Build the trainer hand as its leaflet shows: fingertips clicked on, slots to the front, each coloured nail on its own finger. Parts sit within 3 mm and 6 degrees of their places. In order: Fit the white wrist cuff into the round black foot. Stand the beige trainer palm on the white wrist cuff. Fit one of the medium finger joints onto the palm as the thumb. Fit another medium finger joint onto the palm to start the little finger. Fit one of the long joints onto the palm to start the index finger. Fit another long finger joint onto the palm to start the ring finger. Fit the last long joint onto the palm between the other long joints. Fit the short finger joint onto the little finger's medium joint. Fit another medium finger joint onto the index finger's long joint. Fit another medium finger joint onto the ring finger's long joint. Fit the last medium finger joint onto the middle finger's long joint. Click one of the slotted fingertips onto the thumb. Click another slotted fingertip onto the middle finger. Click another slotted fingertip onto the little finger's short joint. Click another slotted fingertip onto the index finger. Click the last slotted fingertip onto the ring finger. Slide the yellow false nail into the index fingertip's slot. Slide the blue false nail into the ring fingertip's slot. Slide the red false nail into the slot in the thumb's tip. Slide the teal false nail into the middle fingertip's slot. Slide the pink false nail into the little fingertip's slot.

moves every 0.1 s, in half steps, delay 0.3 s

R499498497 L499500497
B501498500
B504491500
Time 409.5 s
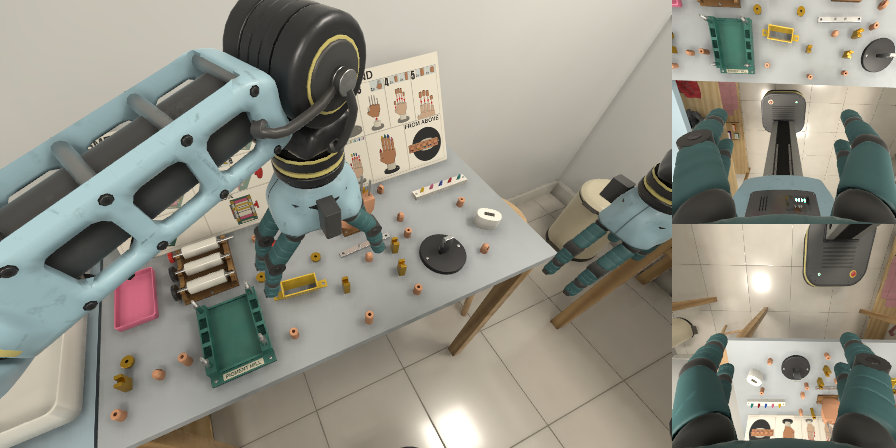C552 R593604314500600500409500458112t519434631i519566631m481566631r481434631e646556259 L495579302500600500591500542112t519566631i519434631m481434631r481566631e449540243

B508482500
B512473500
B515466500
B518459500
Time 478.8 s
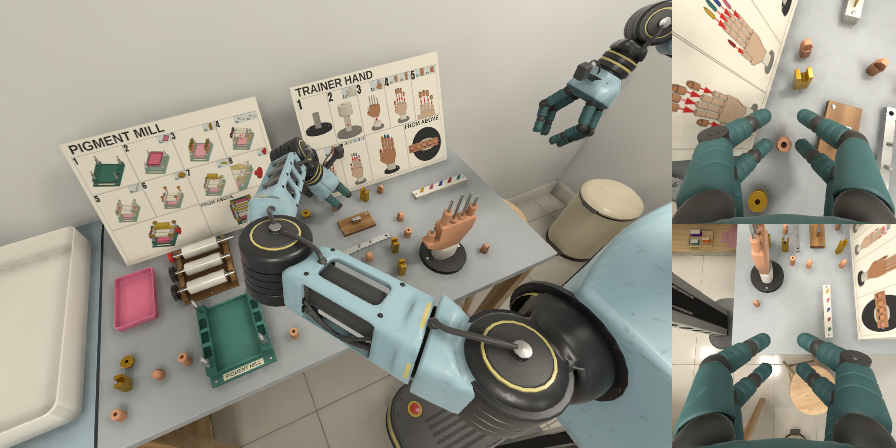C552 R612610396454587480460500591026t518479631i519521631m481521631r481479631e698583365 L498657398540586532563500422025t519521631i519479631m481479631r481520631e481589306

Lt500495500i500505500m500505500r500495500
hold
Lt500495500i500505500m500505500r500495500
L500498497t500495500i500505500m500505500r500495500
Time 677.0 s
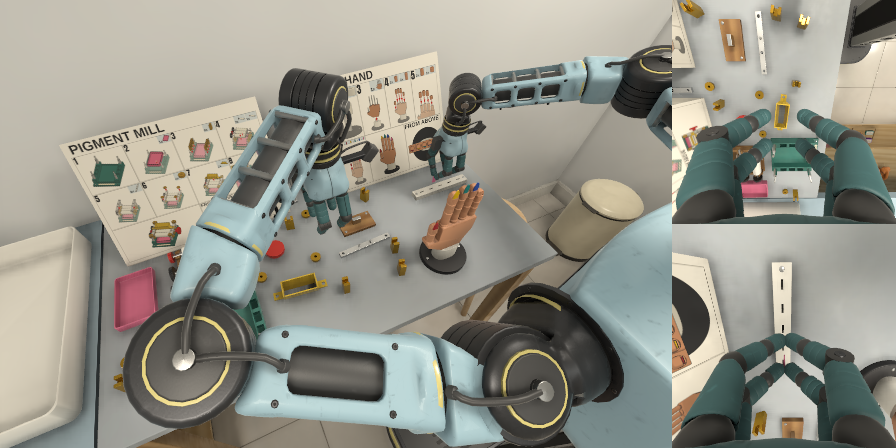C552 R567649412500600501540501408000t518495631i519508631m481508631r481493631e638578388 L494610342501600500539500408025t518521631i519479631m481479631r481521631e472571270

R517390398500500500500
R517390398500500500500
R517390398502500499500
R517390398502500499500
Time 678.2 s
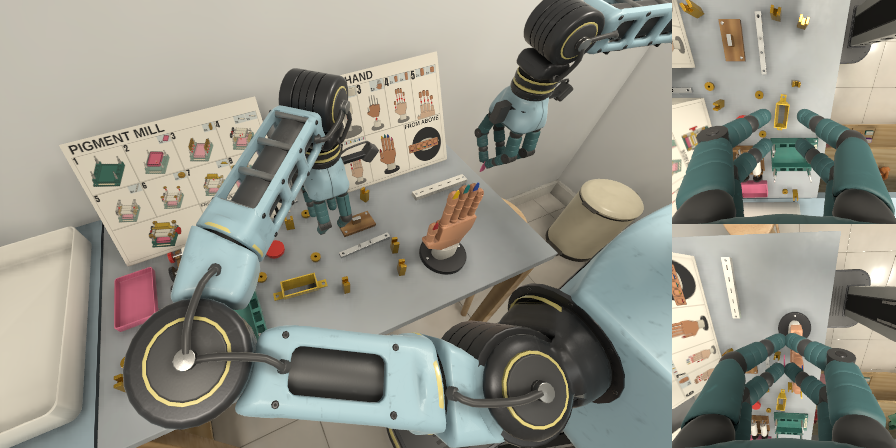C552 R573600367498600505540506408000t518495630i519508630m481508631r481493631e649551379 L494610342501600500539500408025t518521631i519479631m481479631r481521631e472571270

R503522495
hold
hold
hold
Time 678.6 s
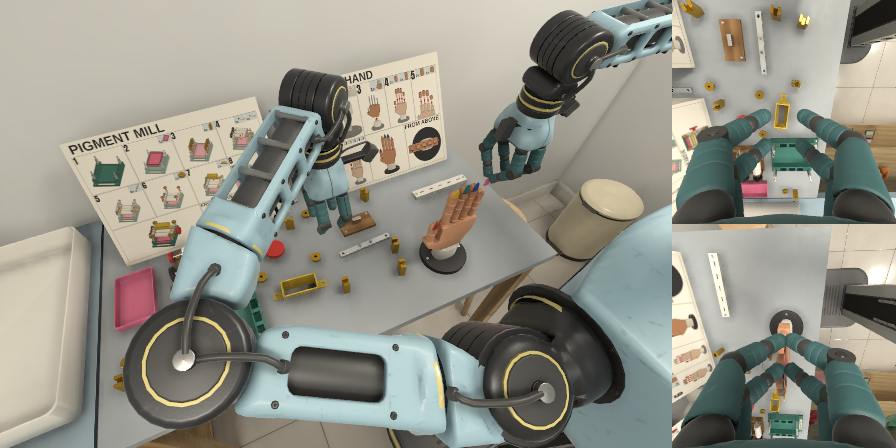C552 R574605362498600505540505408000t518495630i519508630m481508631r481493631e649551379 L494610342501600500539500408025t518521631i519479631m481479631r481521631e472571270

hold
R500510500
R498518501
R500522503
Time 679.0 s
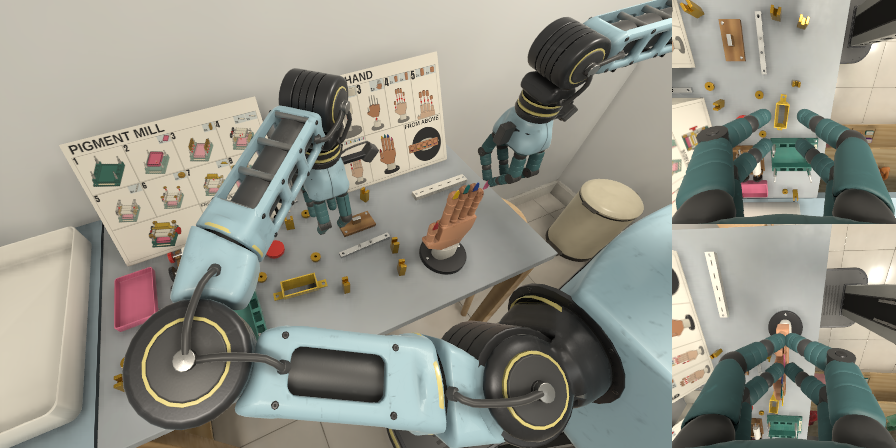C552 R574606362498600505540505408000t518495630i519508630m481508631r481493631e649551380 L494610342501600500539500408025t518521631i519479631m481479631r481521631e472571270

R500522503
R501518502
R501516502499498498500
R503512500
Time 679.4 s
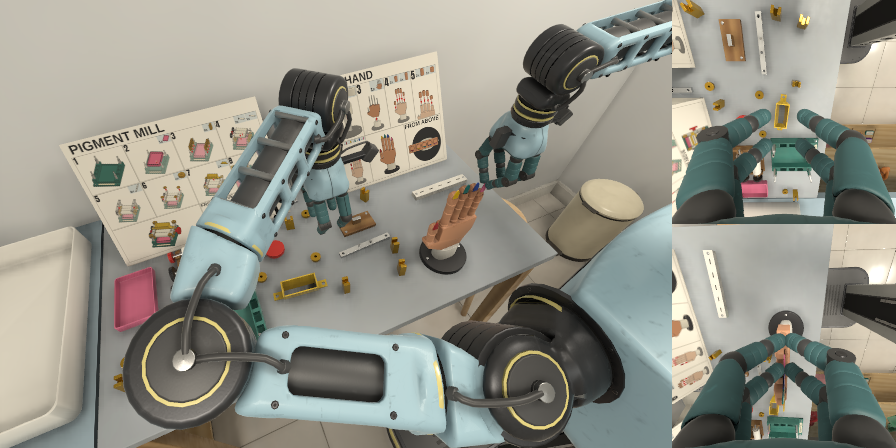C552 R573609362498600505540505408000t518495630i519508630m481508631r481493631e648552380 L494610342501600500539500408025t518521631i519479631m481479631r481521631e472571270

R503510500497500500500
R502508499497500500500
hold
hold
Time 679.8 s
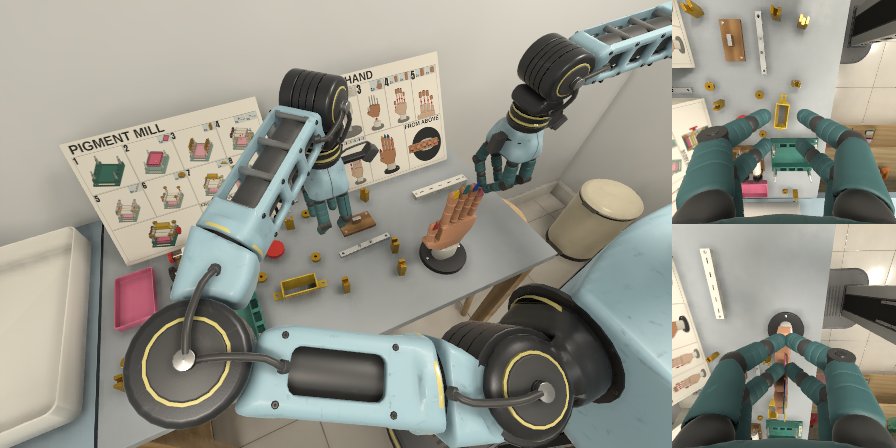C552 R573611363498600504540504409000t518495630i519508630m481508631r481493631e648553381 L494610342501600500539500408025t518521631i519479631m481479631r481521631e472571270

hold
hold
Rt500500499i500498499m500497498r500503498
Rt500495500i500502500m500501499r500499499
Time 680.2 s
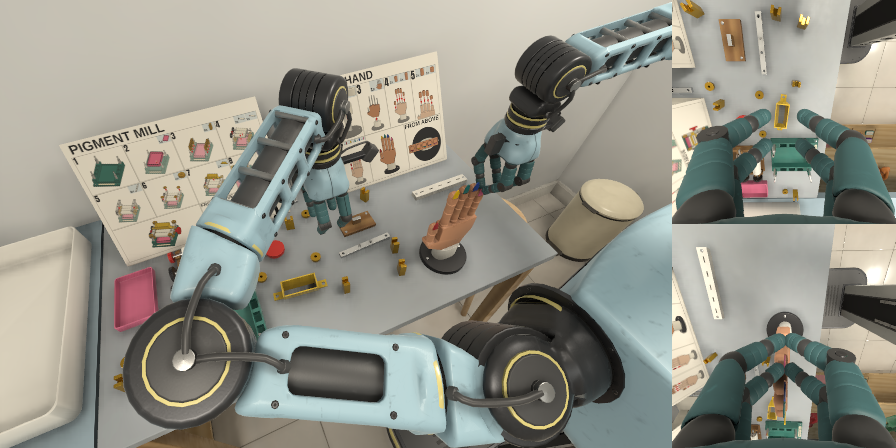C552 R573612363499600503540503409000t518495630i519508630m481508631r481493631e647554381 L494610342501600500539500408025t518521631i519479631m481479631r481521631e472571270

Rt500490500i500507500m500506500r500494500
Rt500490501i500508501m500507501r500492501
Rm500506501
hold
R501498502
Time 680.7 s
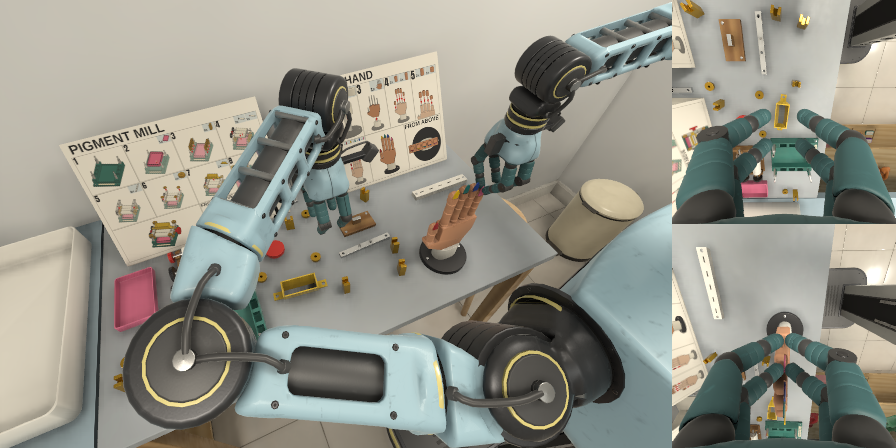C552 R573612363499600503540503409001t518492630i519509630m481509630r481492630e647554381 L494610342501600500539500408025t518521631i519479631m481479631r481521631e472571270

R501498507
R500488510t500501500i500499500
R506472511
R527464522
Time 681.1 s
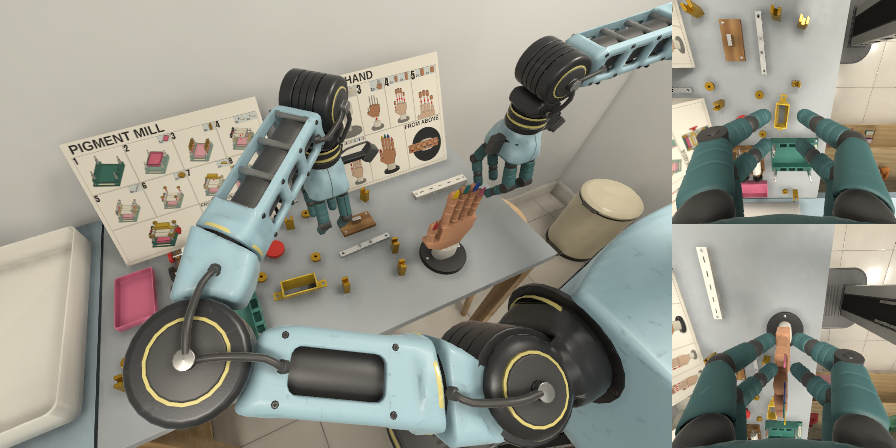C552 R573612363499600503540503409016t518484631i519516631m481515631r481485631e647554381 L494610342501600500539500408025t518521631i519479631m481479631r481521631e472571270

R562468543
R592482565499500498500
R611494580
R619504584t500488500i500512500m500512500r500488500
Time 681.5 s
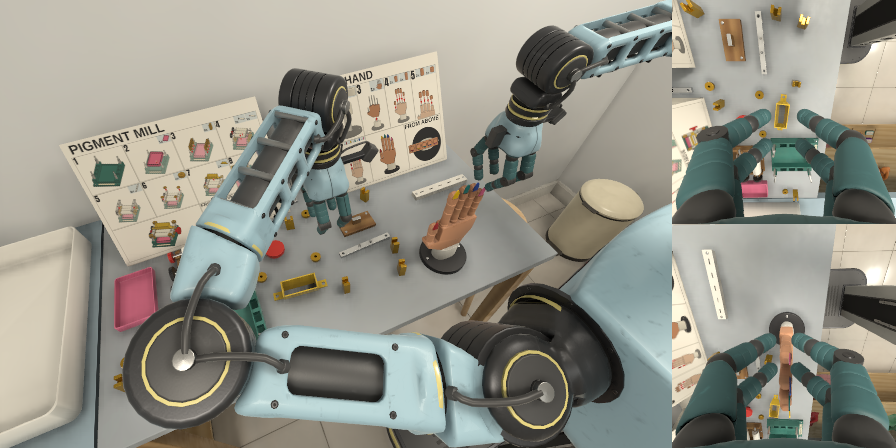C552 R573609365499600503540503409014t518485631i519515631m481515631r481485631e649553381 L494610342501600500539500408025t518521631i519479631m481479631r481521631e472571270

R622508587499500498500t500477500i500523500m500523500r500477500e614542477
R623510586498500497500
R622510587
R618510583
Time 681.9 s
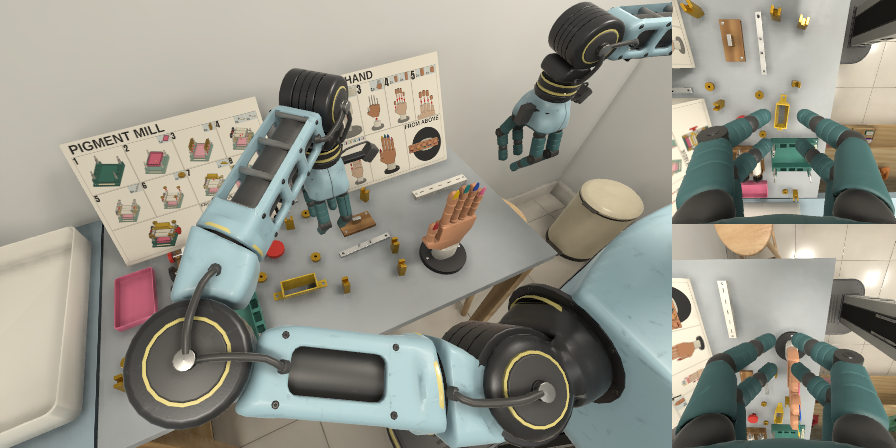C552 R589607377498600502540503409019t518482631i519517631m481517631r481483631e666558380 L495610342501600500539500408025t518521631i519479631m481479631r481521631e472571270

R608510576
R589510562499500498500
R567506547
R545504531500500497500
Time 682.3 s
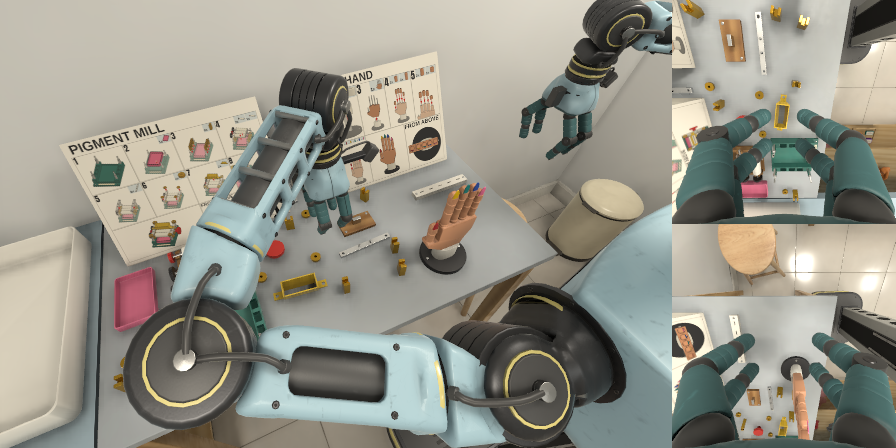C552 R608608391499600501540501409058t518462631i519537631m481537631r481463631e683566375 L495610342501600500539500408025t518521631i519479631m481479631r481521631e472571270

hold
R511500504
hold
hold
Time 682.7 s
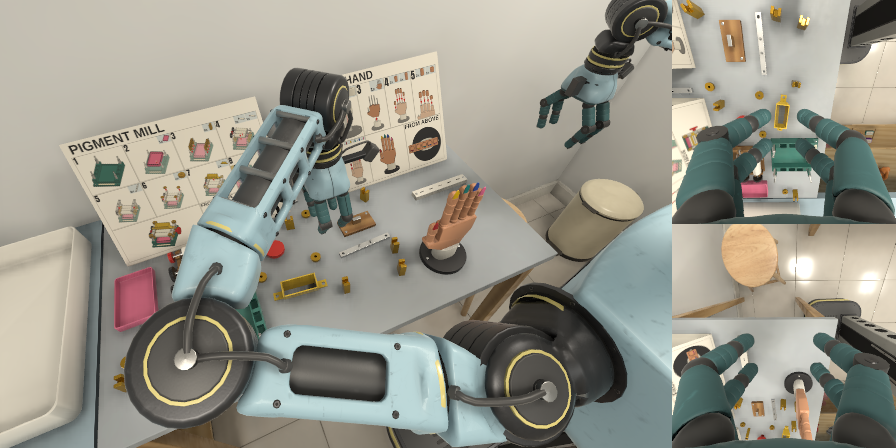C552 R620610400499600500540500409060t518462631i519538631m481538631r481462631e690571371 L495610342501600500539500408025t518521631i519479631m481479631r481521631e472571270

hold
hold
hold
R499500498
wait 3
R486496485t500506500i500494500m500494500r500506500
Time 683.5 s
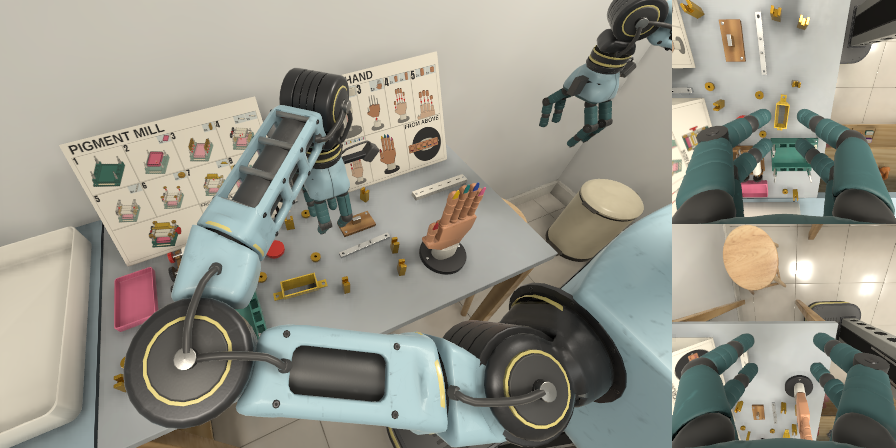C552 R621610400500600500540500409060t518462631i519538631m481538631r481462631e690571371 L495610342501600500539500408025t518521631i519479631m481479631r481521631e472571270

R468494472t500512500i500488500m500488500r500512500
R441490450t500512500i500488500m500488500r500512500e465474520
R417488433t500512500i500488500m500488500r500512500e447462526
R400486418t500512500i500488500m500488500r500513500e431454531
R392486411t500503500i500497500m500497500r500503500e416452533
